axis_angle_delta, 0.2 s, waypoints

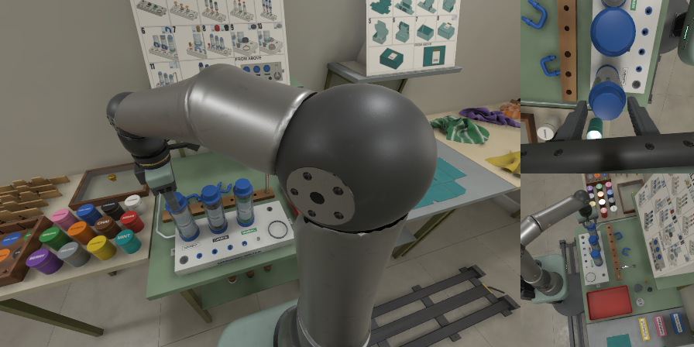R 384 251 214, 0 0 -100, -99 -17 0, 54. Base. Camera 12 127 603, 70 -20 -69, -28 -96 0

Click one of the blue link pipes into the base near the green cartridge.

position: 0.0 -0.1 2.2; rotation: 0.07 -0.22 0.97 0.1
base: 0.0 0.0 0.0
